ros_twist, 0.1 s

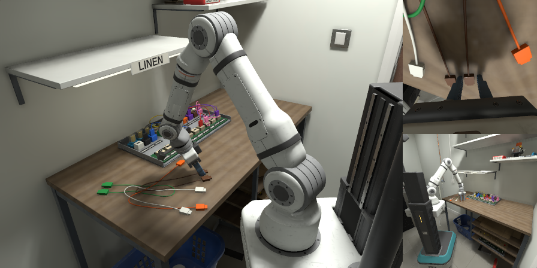R 289 -350 16, -41 -13 -90, 33 -94 -1, 31. Base. Camera 268 553 651, 1 -88 -47, -100 1 -4

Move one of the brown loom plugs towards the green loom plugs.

twist: {linear: {x: 0.000, y: 0.000, z: 0.000}, angular: {x: 0.00, y: 0.00, z: 0.00}}
gripper: {position: 0.000}
cmd_vel: {linear: {x: 0.000, y: 0.000}, angular: {z: 0.00}}
